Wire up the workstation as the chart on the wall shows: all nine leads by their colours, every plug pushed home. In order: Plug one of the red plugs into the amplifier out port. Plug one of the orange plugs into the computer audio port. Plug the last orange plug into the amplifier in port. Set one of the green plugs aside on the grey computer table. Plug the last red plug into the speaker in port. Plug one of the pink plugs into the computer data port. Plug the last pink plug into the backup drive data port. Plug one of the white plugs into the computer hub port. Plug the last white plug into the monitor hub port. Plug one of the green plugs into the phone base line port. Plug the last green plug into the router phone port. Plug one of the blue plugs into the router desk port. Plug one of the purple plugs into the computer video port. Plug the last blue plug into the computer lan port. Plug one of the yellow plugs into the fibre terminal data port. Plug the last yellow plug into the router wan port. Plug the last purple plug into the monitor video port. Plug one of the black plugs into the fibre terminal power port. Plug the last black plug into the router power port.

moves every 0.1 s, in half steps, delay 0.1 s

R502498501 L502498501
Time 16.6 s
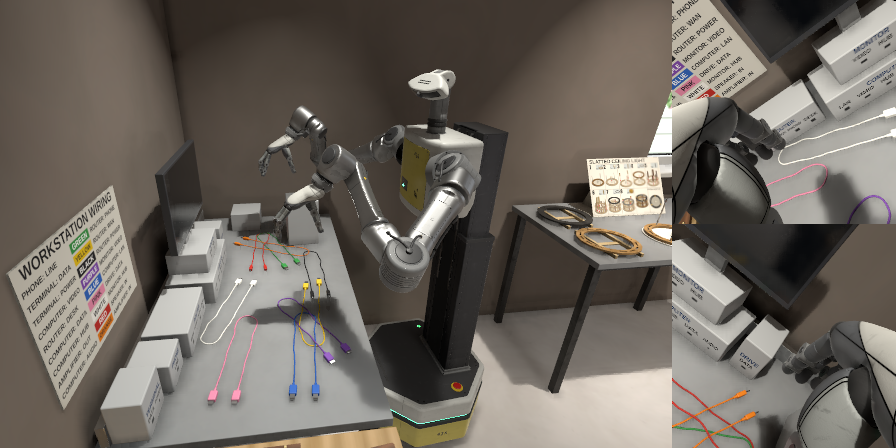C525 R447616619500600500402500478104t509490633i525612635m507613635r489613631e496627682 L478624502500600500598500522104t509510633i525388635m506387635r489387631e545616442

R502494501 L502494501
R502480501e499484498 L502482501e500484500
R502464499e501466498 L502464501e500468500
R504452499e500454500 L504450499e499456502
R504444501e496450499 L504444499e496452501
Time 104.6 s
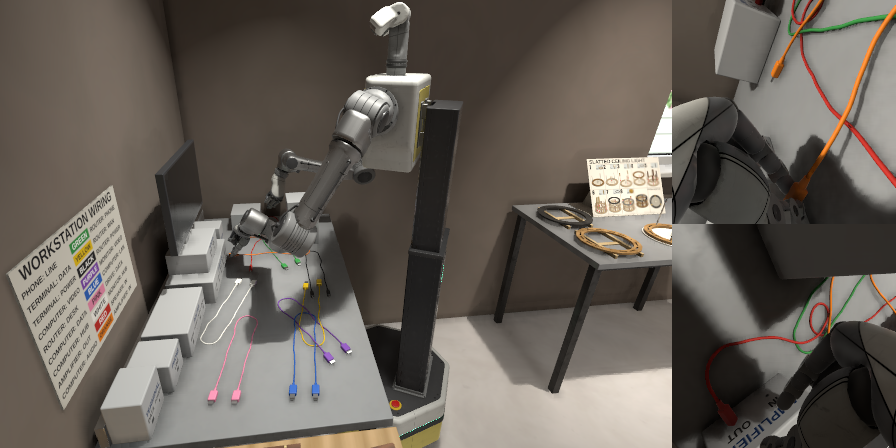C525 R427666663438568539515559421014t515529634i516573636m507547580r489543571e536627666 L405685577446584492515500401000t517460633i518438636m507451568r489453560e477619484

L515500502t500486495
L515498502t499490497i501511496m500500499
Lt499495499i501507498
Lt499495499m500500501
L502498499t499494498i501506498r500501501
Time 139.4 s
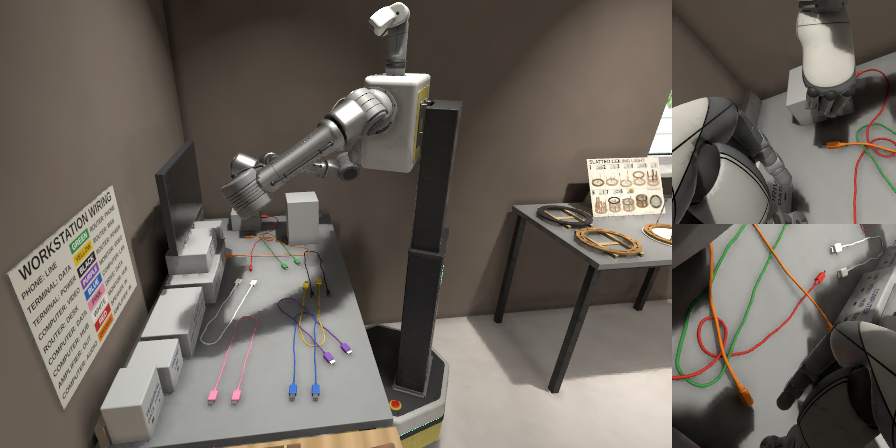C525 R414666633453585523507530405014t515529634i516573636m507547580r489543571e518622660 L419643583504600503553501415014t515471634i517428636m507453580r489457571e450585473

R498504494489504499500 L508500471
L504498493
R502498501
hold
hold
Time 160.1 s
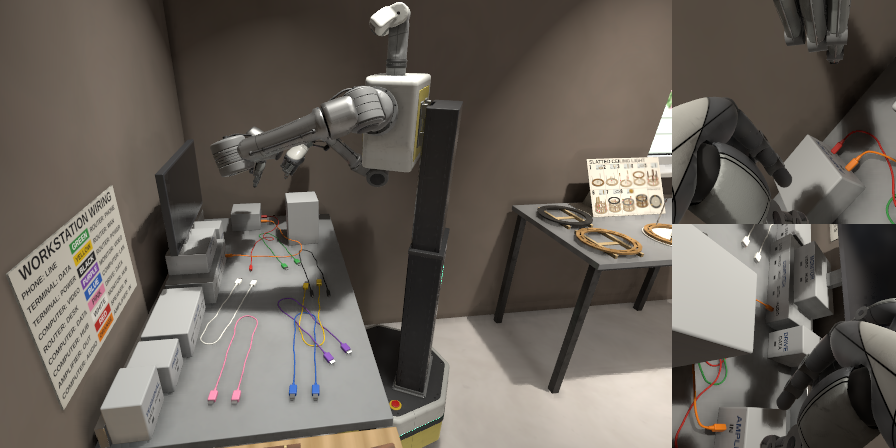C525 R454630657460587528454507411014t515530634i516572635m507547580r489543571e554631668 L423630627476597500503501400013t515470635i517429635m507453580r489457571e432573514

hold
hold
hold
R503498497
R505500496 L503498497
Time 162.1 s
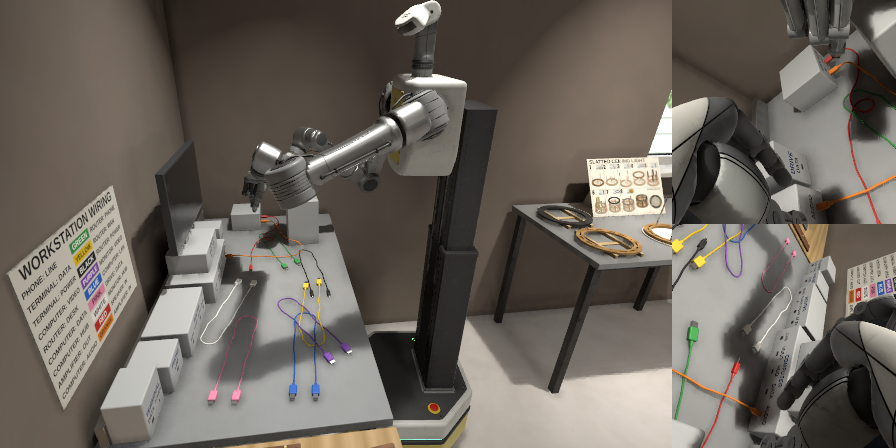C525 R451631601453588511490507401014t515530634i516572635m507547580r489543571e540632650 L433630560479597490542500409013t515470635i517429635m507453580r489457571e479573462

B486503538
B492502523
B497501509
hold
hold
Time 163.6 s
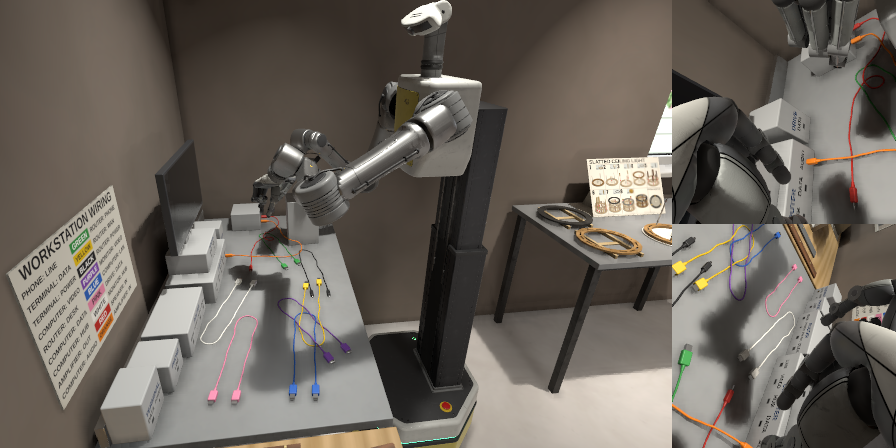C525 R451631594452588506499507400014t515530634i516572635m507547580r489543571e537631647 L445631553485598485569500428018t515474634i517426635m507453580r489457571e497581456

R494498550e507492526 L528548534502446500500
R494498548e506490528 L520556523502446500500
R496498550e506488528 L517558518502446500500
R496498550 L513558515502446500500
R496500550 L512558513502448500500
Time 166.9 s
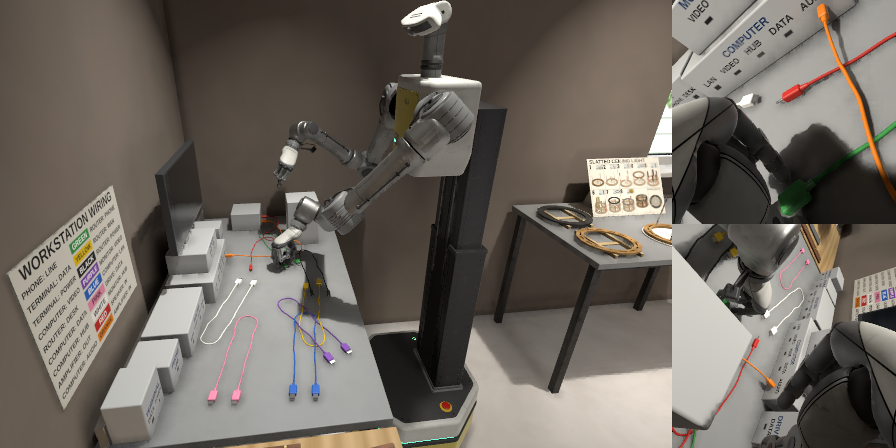C525 R446631632452588506499507400014t515530634i516572635m507547580r489543571e543622668 L456691566507599487586501550018t515474634i517425635m507453580r489457571e511612508

hold
Lt500499500i499501500
Lt501496500i500504500
Li500504500
Lt501496500i500505500
Lt501497500i500504500
Lt500497500i500504500
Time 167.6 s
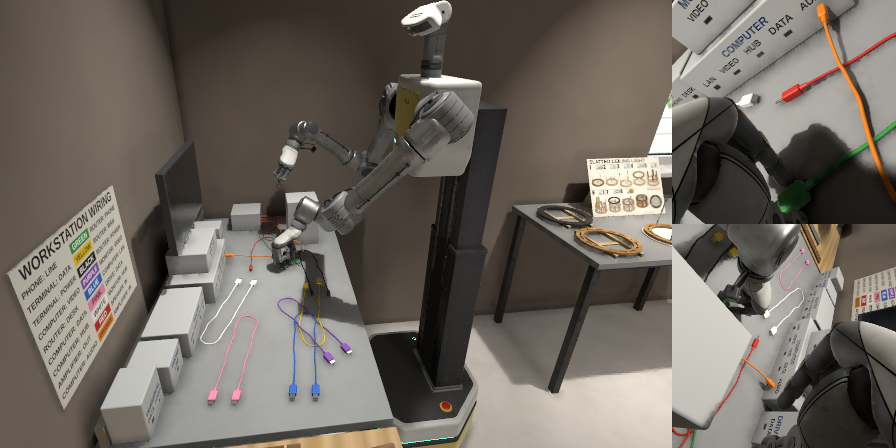C525 R446631632452588506499507400014t515530634i516572635m507547580r489543571e543622668 L456691566507599488586501550011t515469634i517431635m507453580r489457571e511612508

Lt500497500i500505500
Lt500497500i500505500
Lt500497500i500503500
Lt500496499i501506498
Lt501487496i503515495m500500497r500500497
Lt502478492i504523491
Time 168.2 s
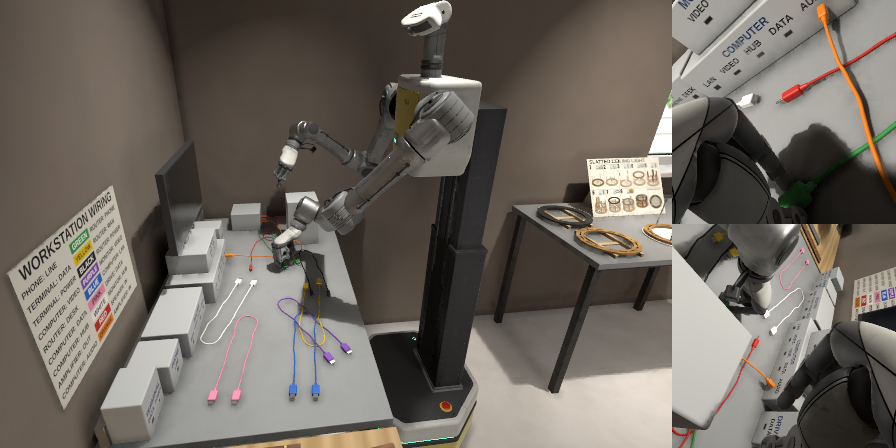C525 R446631632452588506499507400014t515530634i516572635m507547580r489543571e543622668 L456691566507599487586501550006t516467634i517435635m507453580r489457571e511612508

Lt502476491i504523490m500500496r500500497
Lt502475491i504524490m500500497r500500497
Lt502476491m500500497r500500497
Lt502476491m500500497r500500497
Lt502476491m500500497r500499497
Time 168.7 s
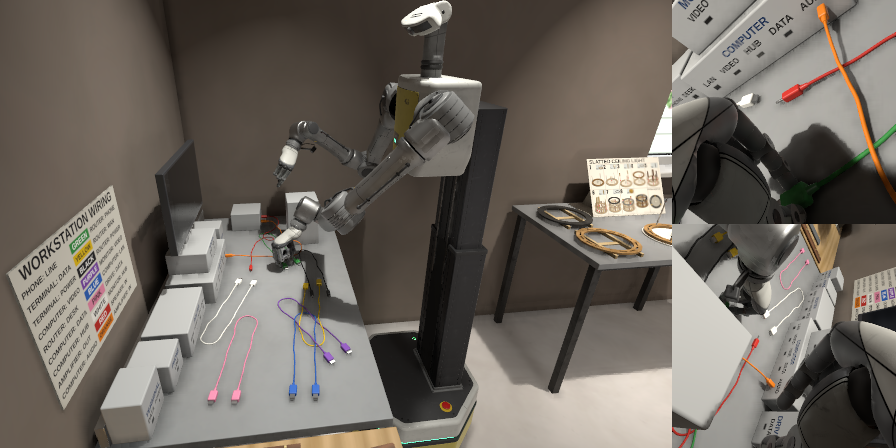C525 R446631632452588506499507400014t515530634i516572635m507547580r489543571e543622668 L456691566507599487586501550004t516465634i521436636m507453575r489456566e511612508

Lt503476491m500500497r500499497
L502496498t503476491m500500497r500499497
L502488498
L502476498t504476491m500499497r500499498
L501460496
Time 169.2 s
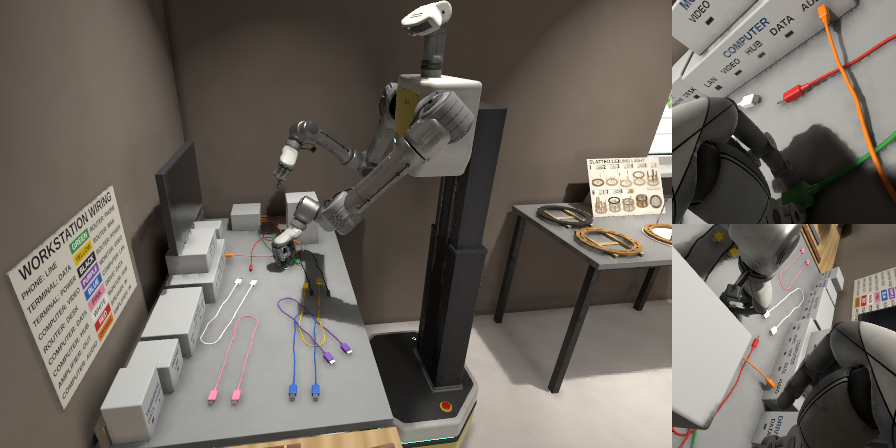C525 R446631632452588506499507400014t515530634i516572635m507547580r489543571e543622668 L456690566507599488586501550004t516465634i522436636m507453570r489455562e511612508

L501450488
L496454462500502500500e482486451
L493466435500504498500e482484431
L489480418500504498500e490488420
L488490412500504500500t506476491i499525489r500499500e496490420
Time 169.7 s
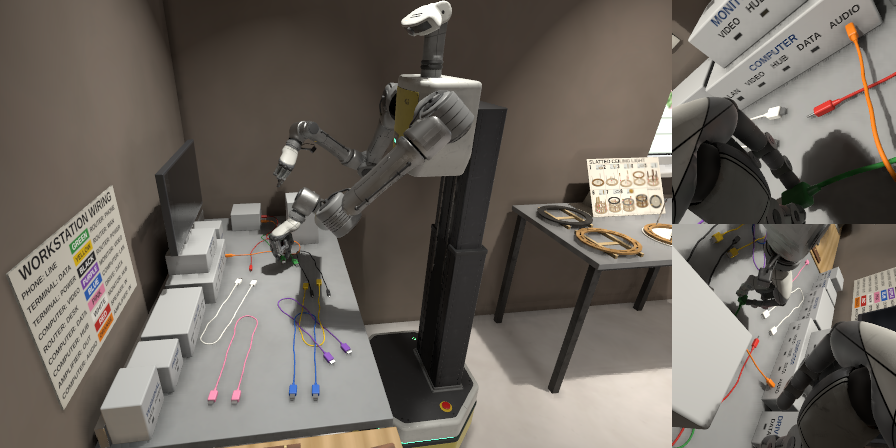C525 R446631632452588506499507400014t515530634i516572635m507547580r489543571e543622668 L455679556507599488587500549005t516465634i522436636m507452568r489454560e507609492

L488494410t506476491e500488420
L490496412500504500500t507476491e504486423
L490496412t507476491e505484426
L488496412500504500500t508476491e507480426
L488496412500506500500t508476491i498525488e511478429
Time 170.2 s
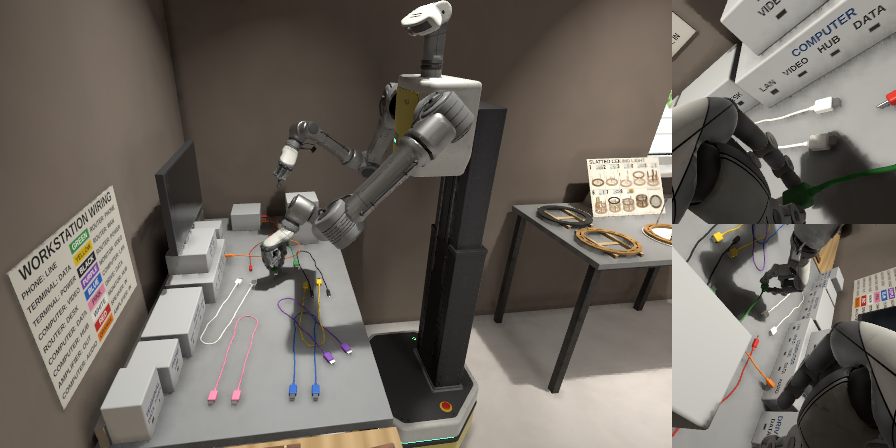C525 R446631632452588506499507400014t515530634i516572635m507547580r489543571e543622668 L451678532506599488589500546004t516465634i523437636m507452568r489454560e508605470

L488498410500506500500t508476491e513478429
L490496410500504500500t509476491e514476431
L492494410500506500500t509475491i500524489e518474434
L492494410500506500500t510475490e520472435
L496494411500506500500t510475491i499525489e521472437
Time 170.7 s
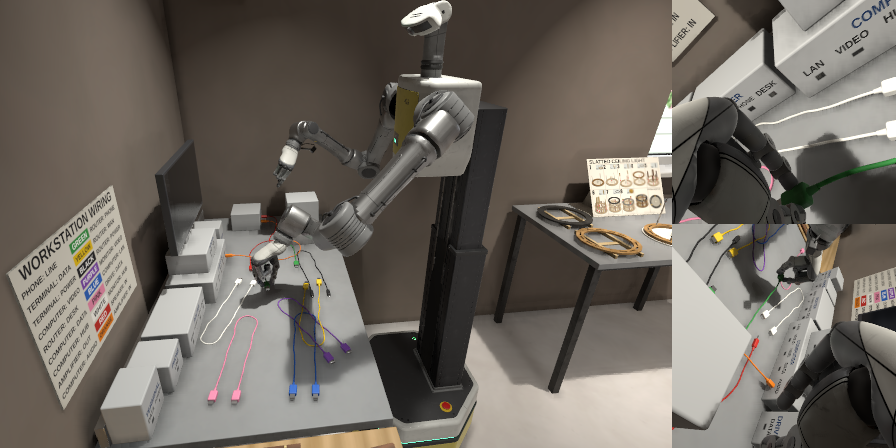C525 R446631632452588506499507400014t515530634i516572635m507547580r489543571e543622668 L448677508505599487592500540004t516464634i525437636m507452568r489454560e513598450

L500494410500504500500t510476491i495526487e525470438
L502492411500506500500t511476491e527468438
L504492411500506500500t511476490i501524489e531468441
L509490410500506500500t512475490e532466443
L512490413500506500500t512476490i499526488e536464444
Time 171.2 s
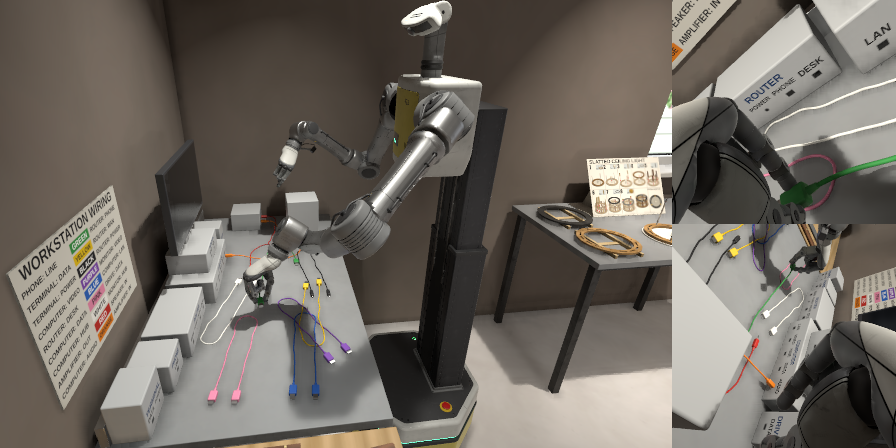C525 R446631632452588506499507400014t515530634i516572635m507547580r489543571e543622668 L448676486505599487593500536004t516464634i523436636m507452568r489454560e520591437

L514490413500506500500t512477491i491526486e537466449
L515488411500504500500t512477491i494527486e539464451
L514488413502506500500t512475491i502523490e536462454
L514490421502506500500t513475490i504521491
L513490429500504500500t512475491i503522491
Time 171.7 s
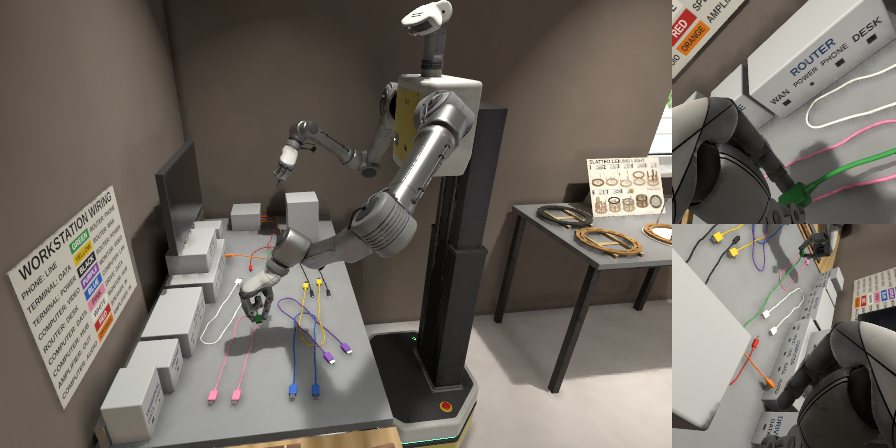C525 R446631632452588506499507400014t515530634i516572635m507547580r489543571e543622668 L451673462504599487595500530005t516465633i518436635m507452568r489454560e530581422

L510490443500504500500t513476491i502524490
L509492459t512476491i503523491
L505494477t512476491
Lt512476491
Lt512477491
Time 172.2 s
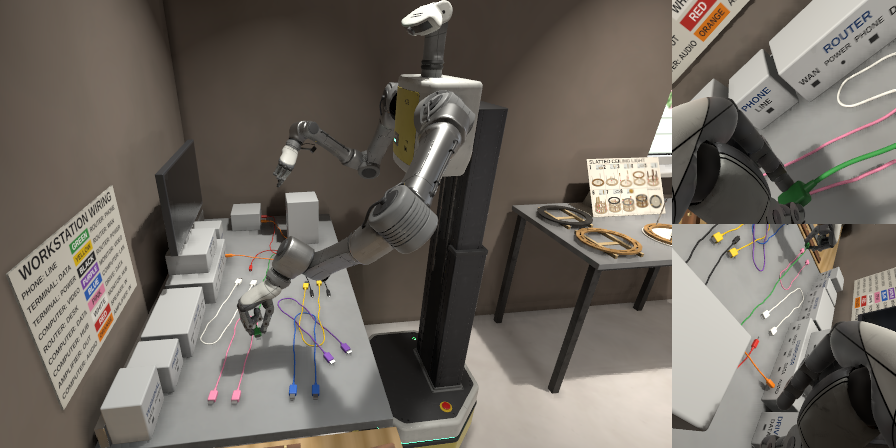C525 R446631632452588506499507400014t515530634i516572635m507547580r489543571e543622668 L453671449504599487596500528004t516464633i517435636m507452568r489454560e537576416

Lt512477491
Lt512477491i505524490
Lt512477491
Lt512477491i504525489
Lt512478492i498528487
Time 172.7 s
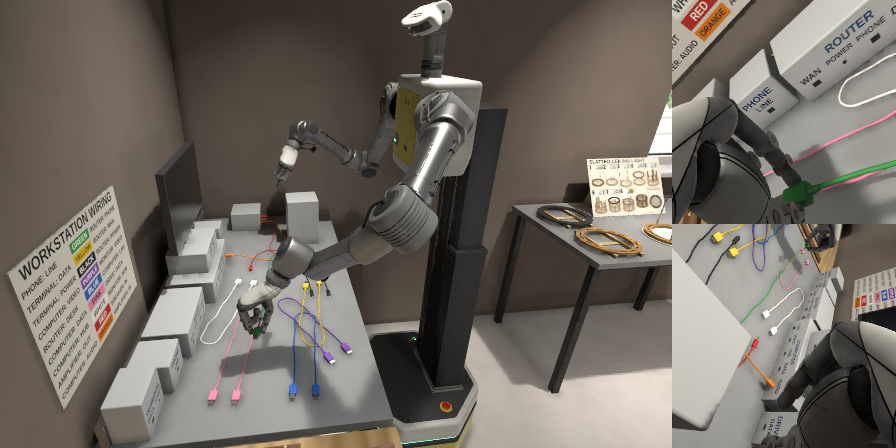C525 R446631632452588506499507400014t515530634i516572635m507547580r489543571e543622668 L453671449504599487596500528003t516463633i526436636m507452568r489454560e537576416

Lt512478492
Lt512477491i500526488
Lt512476491i504523491
Lt512476491
Lt512476491
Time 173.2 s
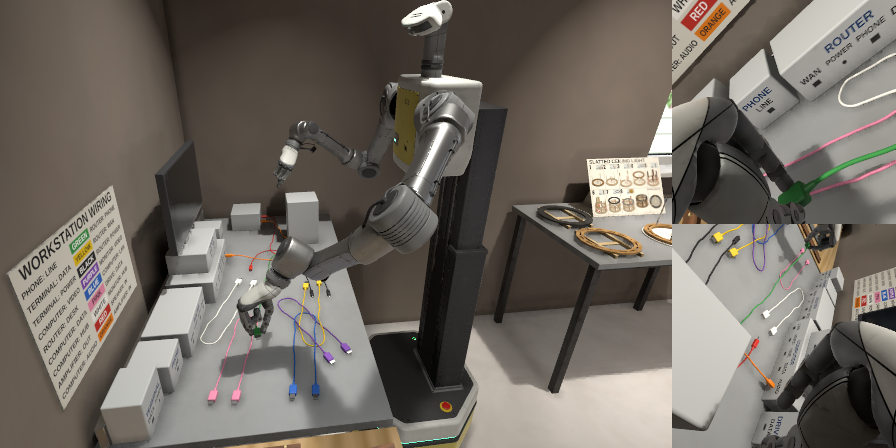C525 R446631632452588506499507400014t515530634i516572635m507547580r489543571e543622668 L453671449504599487596500528004t516464633i517435636m507452568r489454560e537576416

L502498498t512477491i504524490
L504498489500502500500t512477491
L506496479t512477491
L507494467500502502500t512477491e508484489
L509494459t512477491
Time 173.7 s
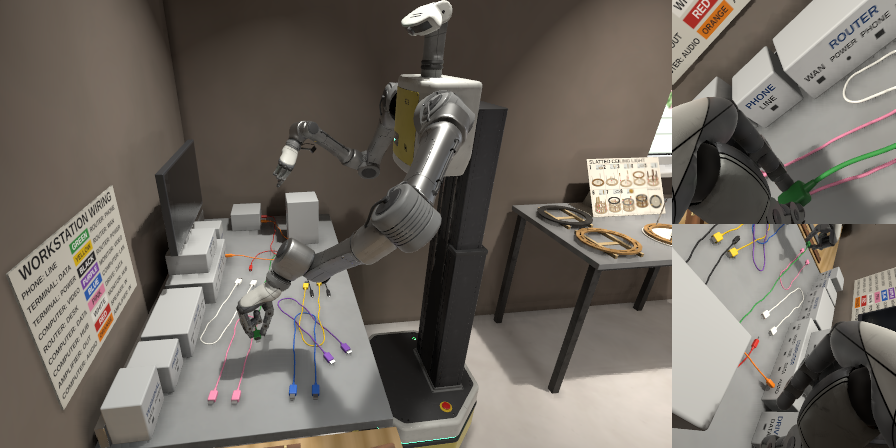C525 R446631632452588506499507400014t515530634i516572635m507547580r489543571e543622668 L454671446504599487596500527004t516464633i517435636m507452568r489454560e538575415

L509492455500504500500t512477491
L509494455t512477491
L509492455500502500500t512477492
L509492455500502500500t512477492
L507492455500504500500t512477492
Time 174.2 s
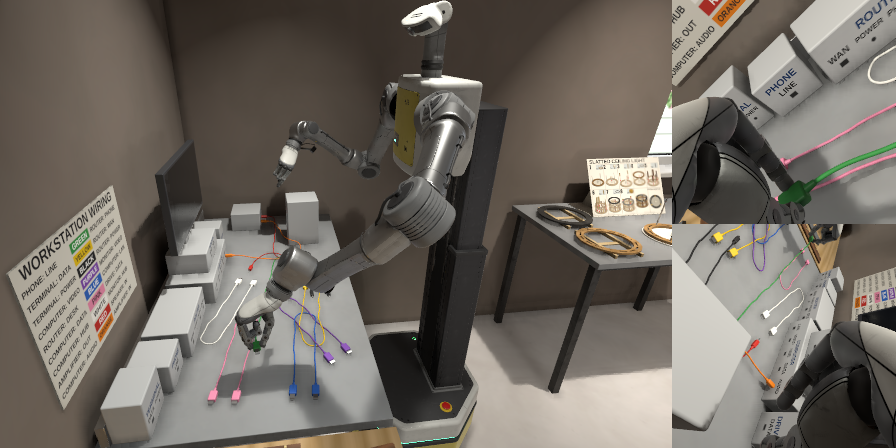C525 R446631632452588506499507400014t515530634i516572635m507547580r489543571e543622668 L456670433503599486597500524004t516464633i517435636m507452568r489454560e543570411

L507492457t512477491
L509492457500502502500t512477491
L509492455500502502500t512477491e512484492
L511494455500502500500t512477491
L509492455500502500500t512478491
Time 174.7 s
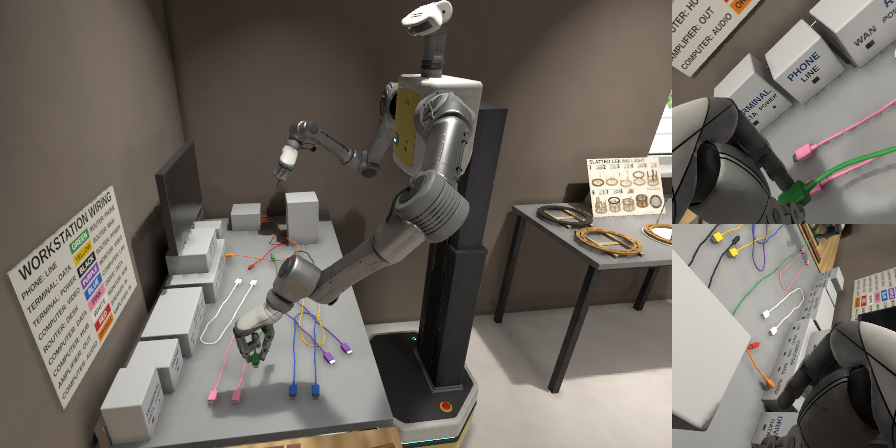C525 R446630632452588506499507400014t515530634i516572635m507547580r489543571e543622668 L458668421502599486598501522004t516464633i517435636m507452568r489454560e548566409

L509494459500504500500t512478491
L509492457t511478491i504525489
L509492457500502500500t511478492
L509492455500502500500t512478492i502527488
L509494455t512478491i496528486
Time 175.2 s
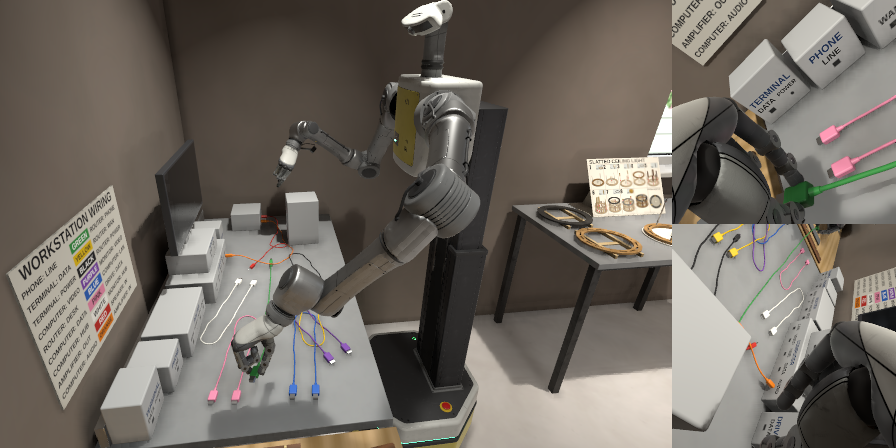C525 R446631631452588506499507400014t515530634i516572635m507547580r489543571e543622668 L460667409503599486598500519003t516463633i527437636m507452568r489454560e551562407

L509496457500502502500t512478491i498527487
L510500463t512476491i504523491
L511502466500502500500t512476491
L508504473t512476491
L506504483t512477491
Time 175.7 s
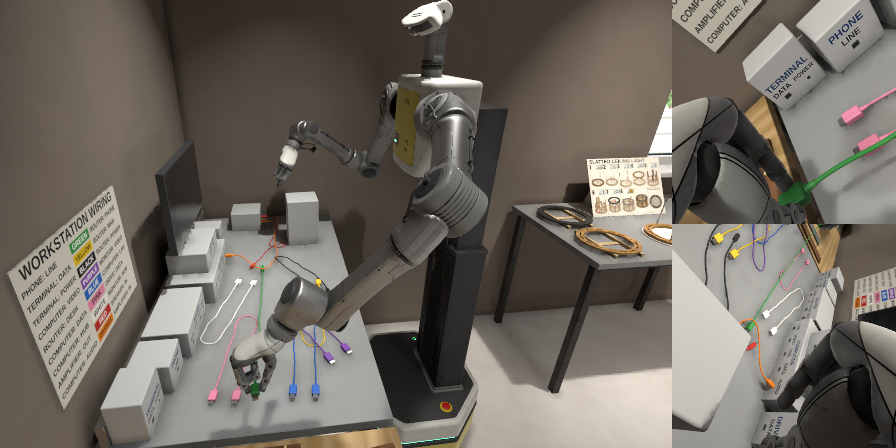C525 R446631631452588506499507400014t515530634i516572635m507547580r489543571e543622668 L462667398502599486599500517005t516464633i517435636m507452568r489454560e554562406

L504502493t512477491i504524490
Lt512477492
Lt512477492
Lt512477492
Lt512477492
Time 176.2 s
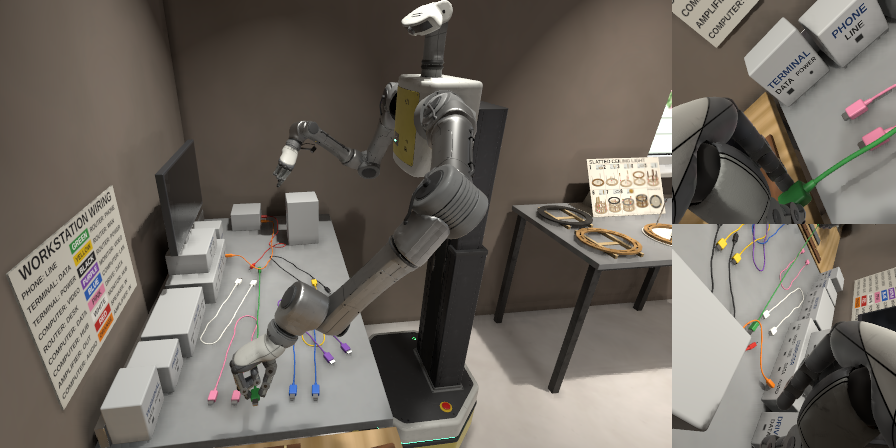C525 R446631631452588506499507400014t515530634i516572635m507547580r489543571e543622668 L462668396502599486599500517004t516464633i517435636m507452568r489454560e554562406

Lt512477491
L504498503t512477491
Lt512477491
Lt512477492
Lt512477492
Lt512477491
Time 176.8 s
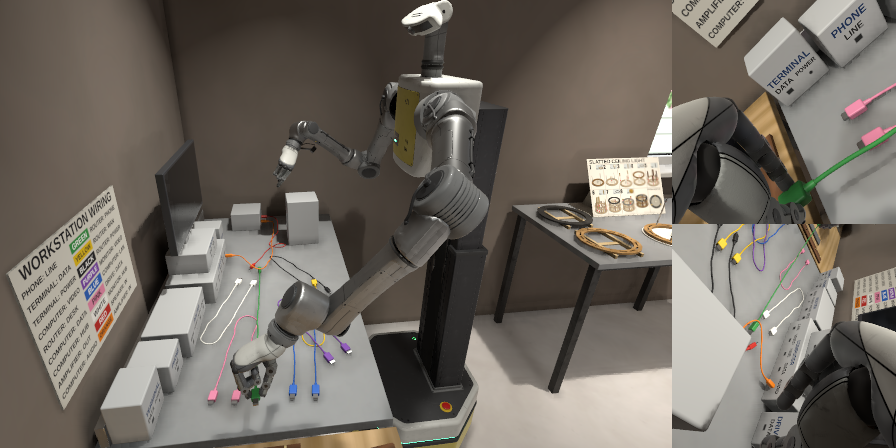C525 R446631631452588506499507400014t515530634i516572635m507547580r489543571e543622668 L462668396502599486599500517004t516464633i517435636m507452568r489454560e554562406

Lt512477491
Lt512477491
Lt512477491i504525489
Lt512478491
L511494504t512478492i502527488
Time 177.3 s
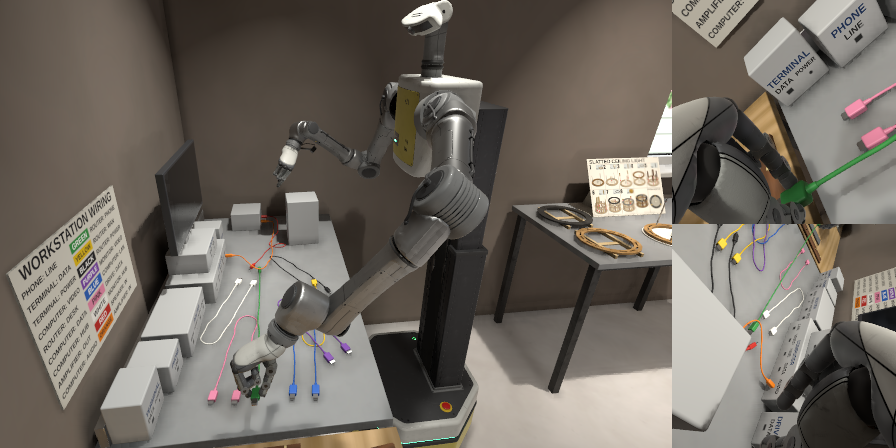C525 R446631631452588506499507400014t515530634i516572635m507547580r489543571e543622668 L462668396502599486599500517003t516463633i525436636m507452568r489454560e554562406

L527490508t512478492i496528486
L543486509500498500500t512478492i498527487e524480491
L557482512500494500500t512476491i504523491
L564480516500494500500t512476491
L566482516500494500500t512476491i504523490
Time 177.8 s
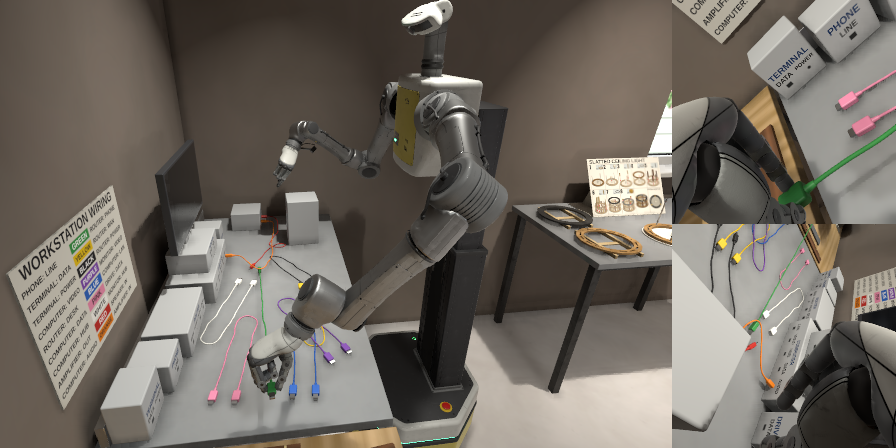C525 R446631631452588506499507400014t515530634i516572635m507547580r489543571e543621668 L472665399502599486598500520005t516464634i517435636m507452568r489454560e561558404

L565482514500492500500t512477491
L565480514500492500500t512477491i505524490
L567480510500492498500t512477491
L566480506502492498500t512477492i502526489
L565478501500492500500t512479492i494529486
